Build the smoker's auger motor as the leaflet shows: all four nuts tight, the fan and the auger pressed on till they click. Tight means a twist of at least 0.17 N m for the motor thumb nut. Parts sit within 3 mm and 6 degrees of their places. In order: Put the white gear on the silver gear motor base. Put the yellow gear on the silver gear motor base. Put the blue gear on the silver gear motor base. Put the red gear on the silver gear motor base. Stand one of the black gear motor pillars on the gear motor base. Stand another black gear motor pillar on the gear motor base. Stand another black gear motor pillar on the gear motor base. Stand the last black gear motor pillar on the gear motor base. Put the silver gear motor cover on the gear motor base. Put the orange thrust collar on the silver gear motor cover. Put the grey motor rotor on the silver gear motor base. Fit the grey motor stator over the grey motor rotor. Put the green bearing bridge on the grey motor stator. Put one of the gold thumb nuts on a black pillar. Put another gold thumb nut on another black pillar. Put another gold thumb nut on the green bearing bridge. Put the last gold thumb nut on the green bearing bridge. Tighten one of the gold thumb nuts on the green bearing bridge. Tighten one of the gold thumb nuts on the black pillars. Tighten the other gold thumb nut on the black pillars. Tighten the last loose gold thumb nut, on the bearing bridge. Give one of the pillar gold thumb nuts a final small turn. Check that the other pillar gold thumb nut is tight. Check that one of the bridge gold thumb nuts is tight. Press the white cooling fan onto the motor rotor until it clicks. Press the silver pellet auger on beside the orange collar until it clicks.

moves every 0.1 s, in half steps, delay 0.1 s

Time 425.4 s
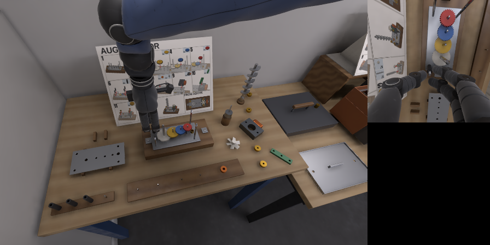C553 R473622342500600500524500403010t500483677i515519679m485511676e571496308

R451448426m500505501e464476483
R437474405i500499500
R431492397
R430498398
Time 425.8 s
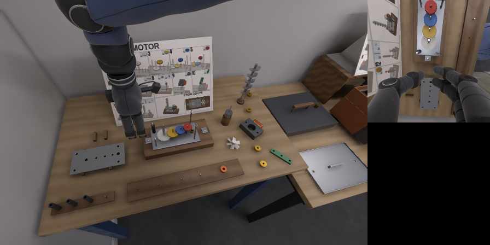C553 R464612328500600500524500403018t500479677i515520678m485519678e565490305

R431504397
R433508396e433512473
R433514396
R431516397
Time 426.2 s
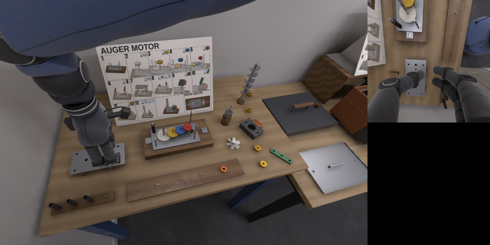C553 R449613306500600500524500403018t500479677i515519678m485519678e552491300

R433526401
R438532412
R456532437
R475528463
